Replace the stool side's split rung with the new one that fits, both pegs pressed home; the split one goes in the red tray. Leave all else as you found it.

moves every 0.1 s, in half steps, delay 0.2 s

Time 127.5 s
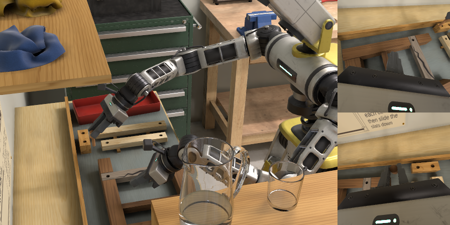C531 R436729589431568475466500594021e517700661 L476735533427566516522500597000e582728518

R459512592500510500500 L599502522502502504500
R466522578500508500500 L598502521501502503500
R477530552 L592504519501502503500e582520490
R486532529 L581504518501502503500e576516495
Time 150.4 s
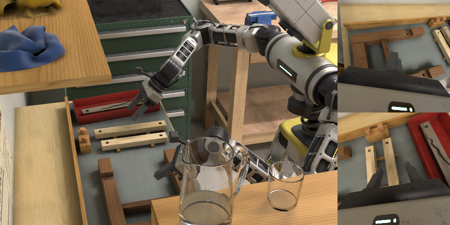C531 R466741634435574484476500597062e532694709 L491729533427567515520500598000e591730512

hold
R500500500
hold
R497506498
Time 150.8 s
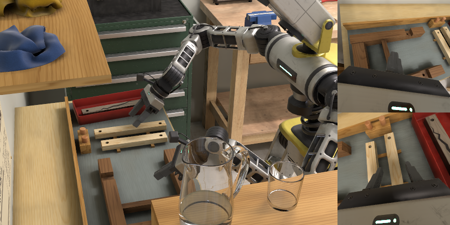C531 R467745632435574484476500597062e532695707 L491729533427567515520500598000e591730512

R492518497501500498500
R488530497
R486538496
R489536498500500500494
R494528499
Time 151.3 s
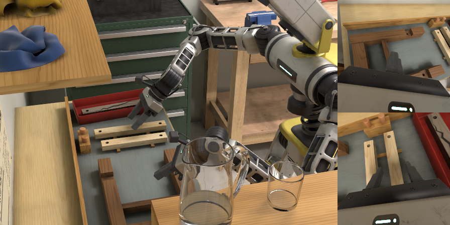C531 R466748632435574484476500597062e531697706 L491729533427567515520500598000e591730512

R498520499e498500496
hold
hold
hold
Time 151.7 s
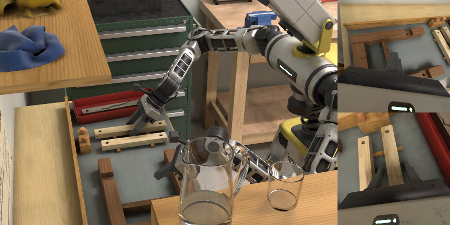C531 R464755631435575484476500597056e530699704 L491729533427567515520500598000e591730512

R500500500500500500460
R500500500500500500460
R500500500500500500460
R500500500500500500490
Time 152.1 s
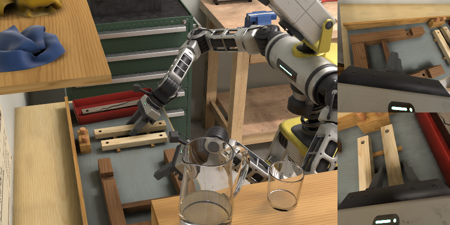C531 R464755631435574484476500597037e530699704 L491729533427567515520500598000e591730512

R500500500500500500490
R500500500500500500490
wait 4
R500490500
R500480500
R500468500
R498458499
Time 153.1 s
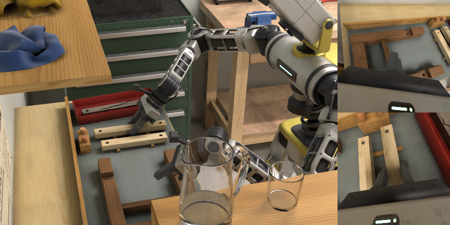C531 R464754631435574484476500597035e530699704 L491729533427567515520500598000e591730512

R501442491
R506434475
R512454444
R516484413
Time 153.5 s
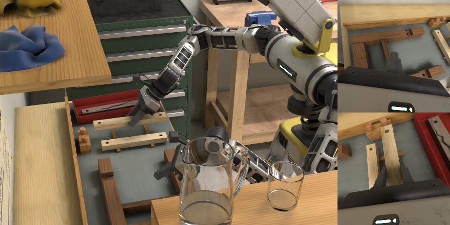C531 R465744630435574484476500597035e530696705 L491729533427567515520500598000e591730512

R519498401e460512421
R520498399e463508416
R522500401e468506412
R522500401
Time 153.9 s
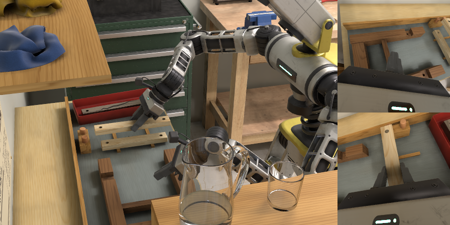C531 R468739612435574484476500597035e523696693 L491729533427567515520500598000e591730512

R520500399
R522500401
R521500402
R521500402
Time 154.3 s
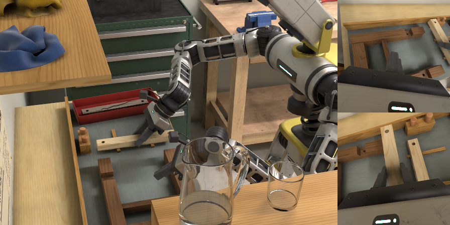C531 R473740590435575484476500597035e517698673 L491729533427567515520500598000e591730512

R519508408
R516516421
R512522446
R506524471
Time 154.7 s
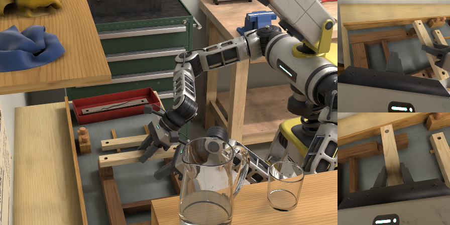C531 R477741569435575484476500597035e517700652 L491729533427567515520500598000e591730512

R502516489
hold
hold
R502502501
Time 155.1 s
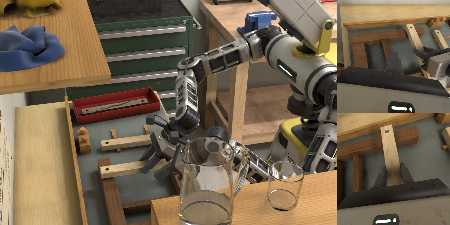C531 R478745563435574484476500597035e519702644 L491729533427567515520500598000e591730512

R500506500
R500514500
R501518498
hold
hold
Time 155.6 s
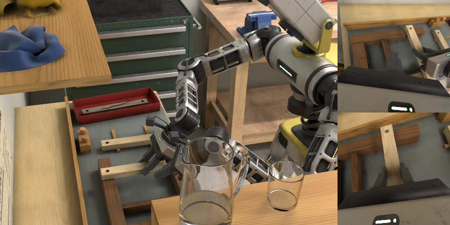C531 R478747563435574484476500597035e520702644 L491729533427567515520500598000e591730512

R500500500
hold
R500502500
R500508500
R500516500
R500518500
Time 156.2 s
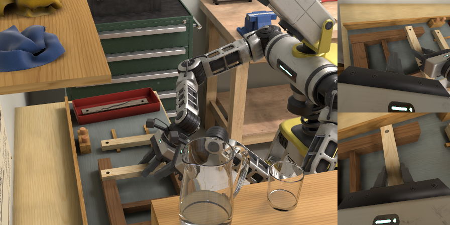C531 R478748563435574484476500597035e520703644 L491729533427567515520500598000e591730512

R498514499
R500508500
hold
hold
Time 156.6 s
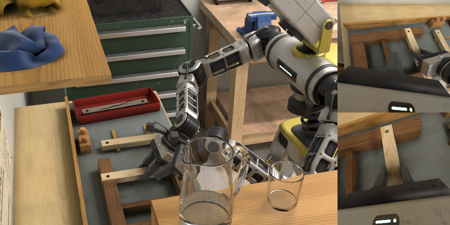C531 R478752563435574484476500597035e520705644 L491729533427567515520500598000e591730512

hold
R501502498500500500527
hold
R500502500
hold
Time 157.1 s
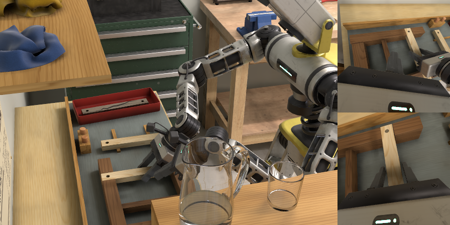C531 R478752563435574484476500597061e520705644 L491729533427567515520500598000e591730512

R500488500
R502468501
R500442507
R492420516
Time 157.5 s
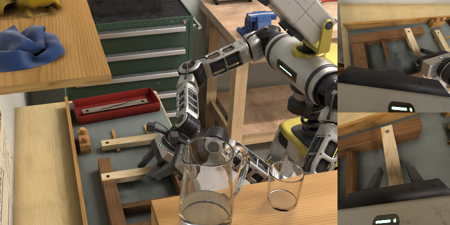C531 R479750563435574484476500597062e520705644 L491729533427567515520500598000e591730512

R471426531500498500496
R442456551501498503500e484470552
R421482566500498504496e489484564
R415494572499498506500e493494564
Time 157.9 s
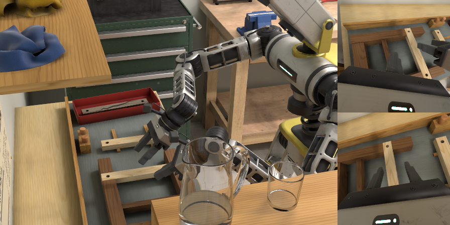C531 R474736568435574483475500597058e517698648 L491729533427567515520500598000e591730512

R415498572497498505497e495492561
R414500569497498505500e499496554
R413498571500496504497e500494545
R415500572500496504500
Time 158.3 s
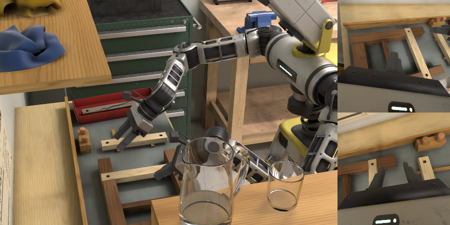C531 R456734584432571481474500597051e516695661 L491729533427567515520500598000e591730512

R416502570499498506500
R422508565
R436510554498498503500
R455512538
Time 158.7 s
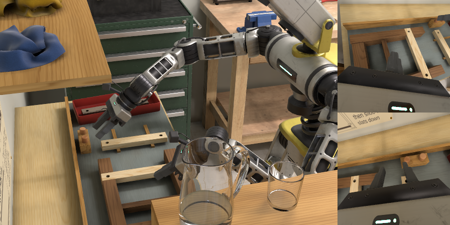C531 R437735599430569479472500596048e516695670 L491729533427567515520500598000e591730512

R476512523502500501497
R491506506
R500502500500500500500
hold
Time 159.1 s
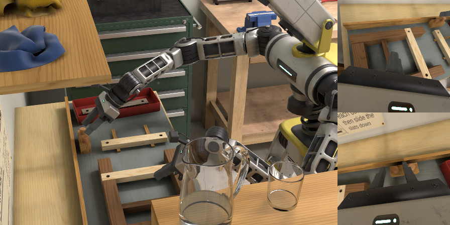C531 R429737606430568479471500596045e516695671 L491729533427567515520500598000e591730512

hold
hold
hold
R494514499
R490526496
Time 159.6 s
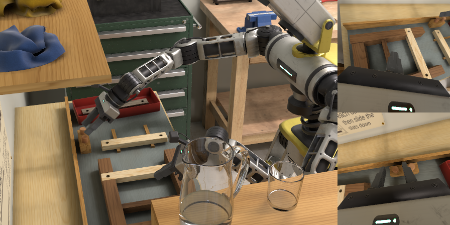C531 R429737606430568479471500596045e516695671 L491729533427567515520500598000e591730512

R489536495
R489536495499500502495
R492530497
R497524498
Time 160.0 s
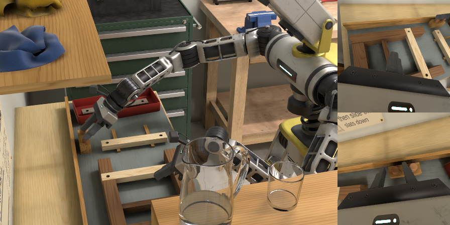C531 R427743606430568479471500596045e516697669 L491729533427567515520500598000e591730512

hold
R499504502
hold
R500500500500502500460
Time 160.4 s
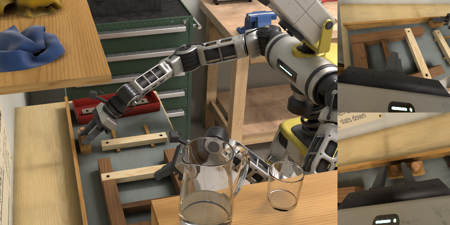C531 R426747605429567478471500596040e517700667 L491729533427567515520500598000e591730512

hold
hold
hold
hold
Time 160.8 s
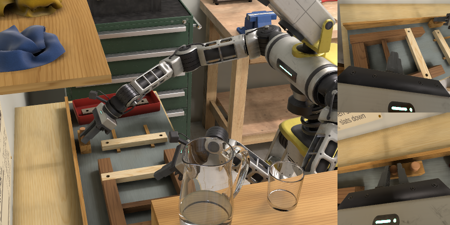C531 R426747605429567479472500596020e517700666 L491729533427567515520500598000e591730512

hold
R500486500
R500470500
R500450500
R502440497
R511436479500496500500
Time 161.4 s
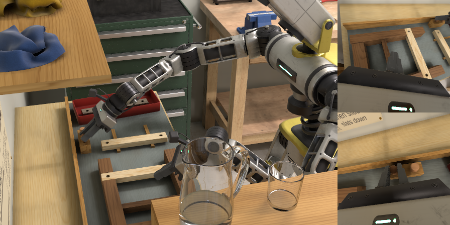C531 R426744605429567479472500596020e517699667 L491729533427567515520500598000e591730512

R521440454500494500500
R534462430500492500500
R544488410500490500500
R550500401500490500500
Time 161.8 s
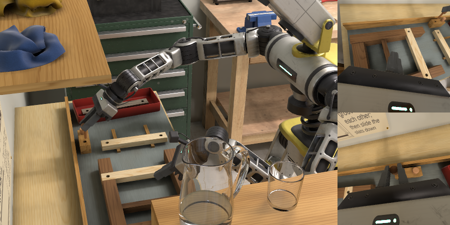C531 R429731601430567477470500595020e515693667 L491729533427567515520500598000e591730512

R551500400500490500500e502496444
R551500400500488500500e502490440
R550502401500488500500e508496439
R547508409500490500500
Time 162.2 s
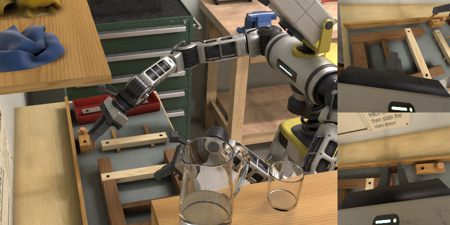C531 R439729580431567472463500593020e515692656 L491729533427567515520500598000e591730512

R541516422500492500500
R528524444
R516526467
R507518488
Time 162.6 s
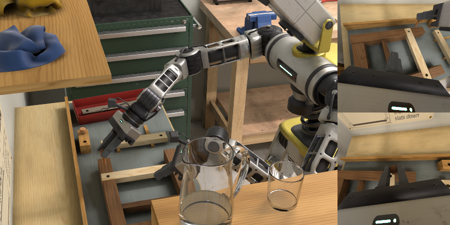C531 R449731560434567467456500590020e517693643 L491729533427567515520500598000e591730512

hold
hold
hold
hold
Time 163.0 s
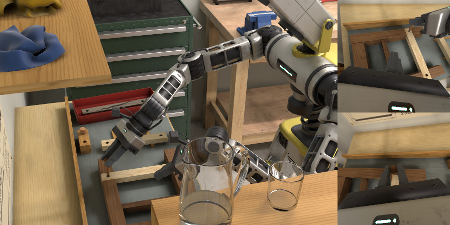C531 R451735556434567467455500589020e519694639 L491729533427567515520500598000e591730512

R498504499
R497510501
R498518499
R500520500
R500514500
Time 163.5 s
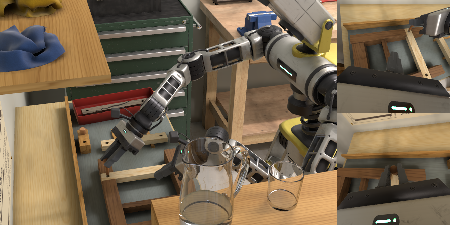C531 R451736556434567467455500589020e519695639 L491729533427567515520500598000e591730512

hold
R500500500
hold
R500502500
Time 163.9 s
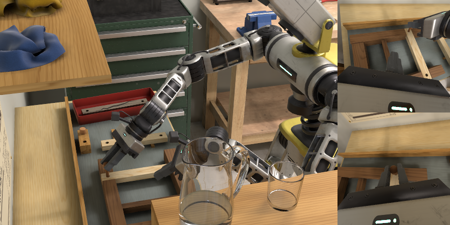C531 R451738556434567467455500589020e519696639 L491729533427567515520500598000e591730512

R500510500
R500520500
R500524500
R498526499
R498530499
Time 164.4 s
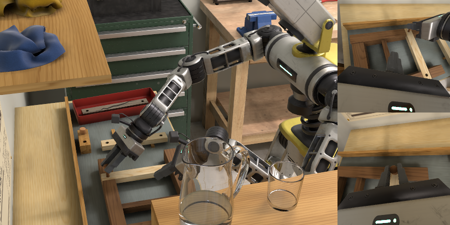C531 R451741556434567467455500589020e520697638 L491729533427567515520500598000e591730512

R498534499
R497538498
R497532498
R497526498
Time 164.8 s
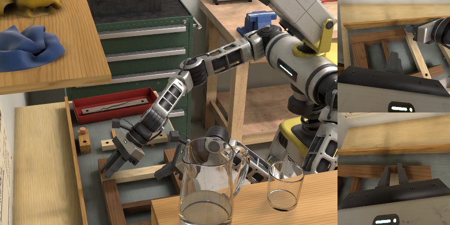C531 R451745556434567467455500589021e521699638 L491728533427567515520500598000e591730512

hold
R498512499
R502500501
R502498501
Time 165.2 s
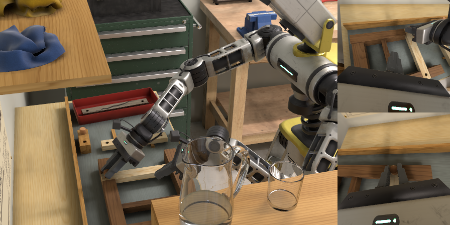C531 R451746556433566467455500589021e521700637 L491728533427567515520500598000e591730512

hold
hold
hold
R503496499501500498525
hold
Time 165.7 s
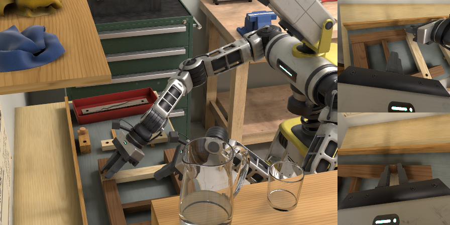C531 R451746556434567467455500589021e521700638 L491729533427567515520500598000e591730512

hold
hold
R499498502
R502482501
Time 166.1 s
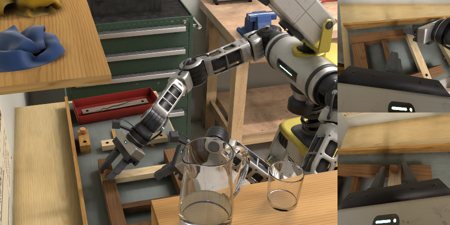C531 R451745556434568467455500589046e521699638 L491729533427567515520500598000e591730512

R503462507
R497448527500502500500
R488446554501506498500
R473466577499508497500
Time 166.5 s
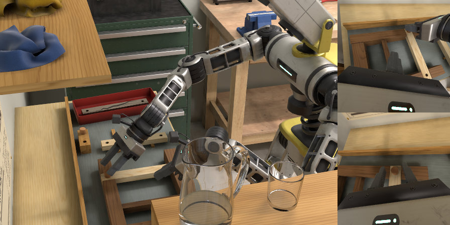C531 R451740557434568467455500589046e520697639 L491729533427567515520500598000e591730512

R462490592500510496500
R455502599502510497500
R455502599502510497500
R456502600502510497500
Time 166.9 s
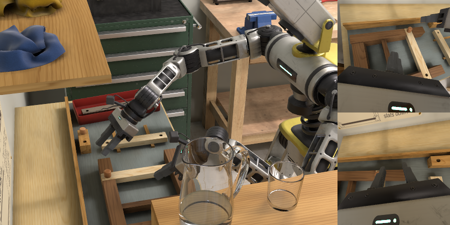C531 R445734575433569472461500592046e516694652 L491729533427567515520500598000e591730512

R458500598500512496500
R456502600499512497500
R456504600501510498500
R460506595502510497500
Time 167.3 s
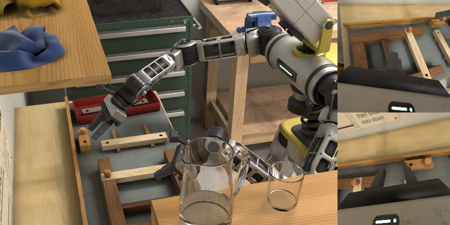C531 R435734596433571478469501595046e515694665 L491729533427567515520500598000e591730512

R464508584502508497500
R474514561
R483516539500502500500
R492510516
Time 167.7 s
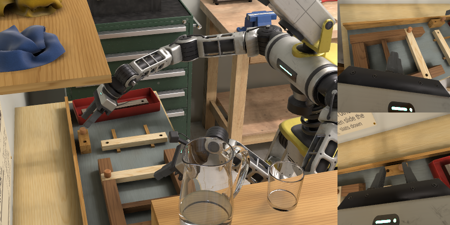C531 R427735616433573483475500597046e516694674 L491729533427567515520500598000e591730512

hold
hold
R496512500
R489526498
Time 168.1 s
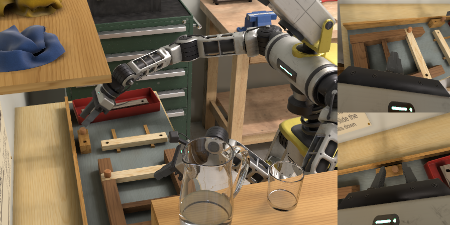C531 R426737619433572483475500597046e517695676 L491729533427567515520500598000e591730512

R488536497
R489538495500500500494
R494532499
R498524499
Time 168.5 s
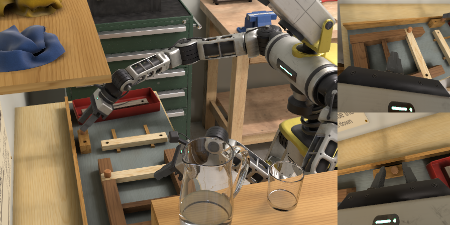C531 R423743619433573483475500597046e517696673 L491729533427567515520500598000e591730512

R500512500
R500504500
hold
R500500500500500500460
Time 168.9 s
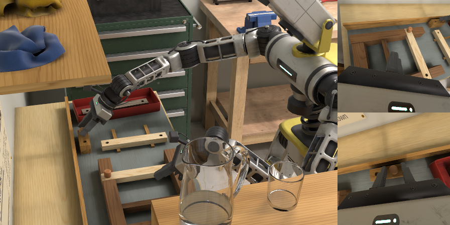C531 R423747619433572483475500597040e517699671 L491729533427567515520500598000e591730512

hold
hold
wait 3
R500486500
R500470500e496480507
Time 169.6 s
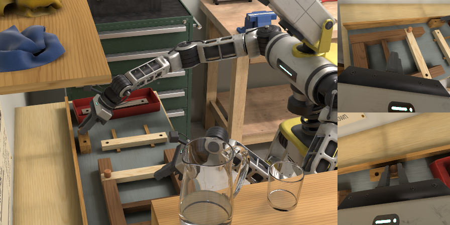C531 R423747619433573483475500597021e517699671 L491729533427567515520500598000e591730512

R500450500
R503440499
R516436489500498500500
R535440477500496500500
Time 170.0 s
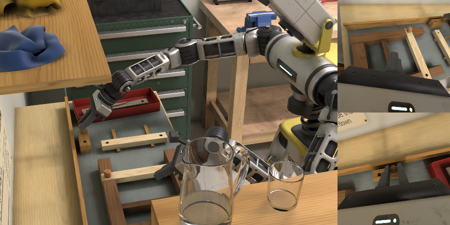C531 R423741619433572483475500597021e516695672 L491729533427567515520500598000e591730512

R560462464500494500500
R579486453500490500500
R588502446500490500500
R590504446501490498500
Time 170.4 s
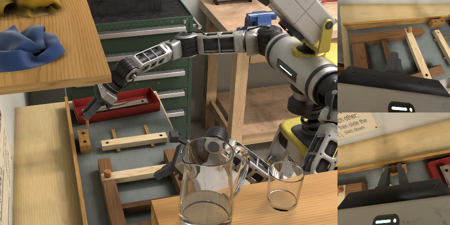C531 R430729614433572481473500596021e516691677 L491729533427567515520500598000e591730512

R590502446501488498500
R588502446500488500500
R588502446500490500500e498502492
R589502445501490498500e496502483
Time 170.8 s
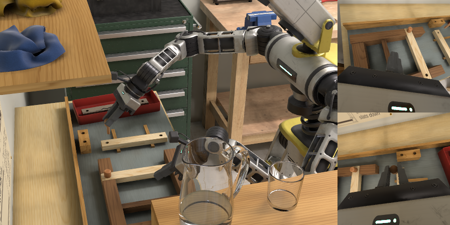C531 R450729602435572476465500594021e517692680 L491729533427567515520500598000e591730512

R589500445500490500500e495502478
R590502446498490499500
R589500447500490500500
R589500445501488498500
